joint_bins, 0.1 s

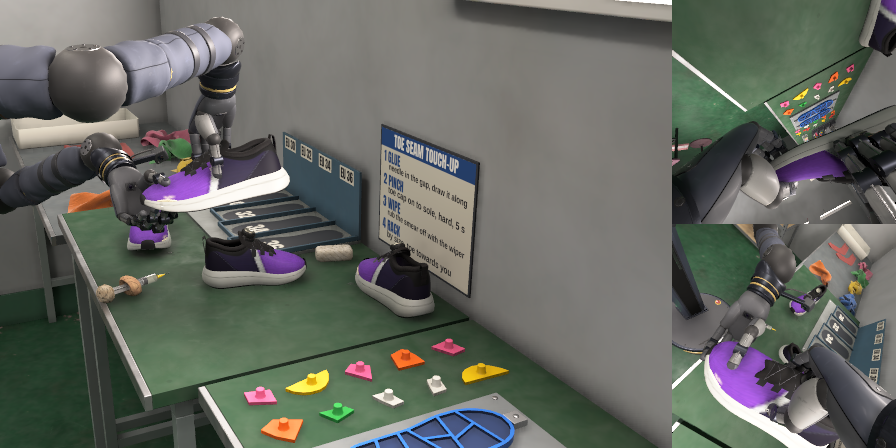R joints 89 22 -86 78 101 -83 -50, 553 -62 1143, 9 -33 -94, -24 91 -35, 37, tips 17 19 124, 20 73 125, 4 69 125, -13 69 121, -28 89 109. L joints 12 13 -36 114 -130 48 -25, 475 -94 1115, 42 -84 34, -10 33 94, 30, tips 15 -23 123, 20 -68 125, 4 -69 125, -13 -65 122, -28 -68 109. Torso joints 845. Base. Camera 440 -1322 1504, 24 91 -34, 97 -25 0

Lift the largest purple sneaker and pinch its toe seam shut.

128 128 128 128 128 128 128 58 128 128 128 128 128 128 128 128 128 128 128 128 128 128 128 128 128 128 128 128 128 128 41 128 128 128 128 128 128 128 128 128 128 128 128 128 128 128 128 128 128 128
